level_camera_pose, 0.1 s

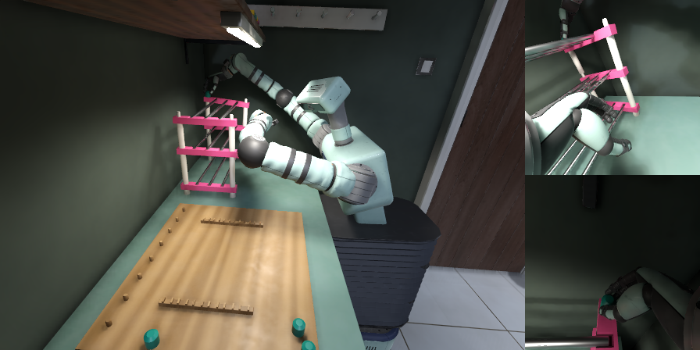R -258 152 1263, -28 84 -47, -88 -3 48, 20, tips 12 27 105, 18 59 108, 2 60 108. L -27 352 1080, 18 89 41, 71 17 -68, 40, tips 13 -11 105, 17 -64 105, 4 -65 106. Base. Camera 512, 2 42 91, 100 -4 0
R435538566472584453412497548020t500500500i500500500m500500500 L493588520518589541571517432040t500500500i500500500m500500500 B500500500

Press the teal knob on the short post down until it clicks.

R436539566472584453412497548005t501509498i500496499m500495499 L493588520518589541571517432041t500501500i500499501
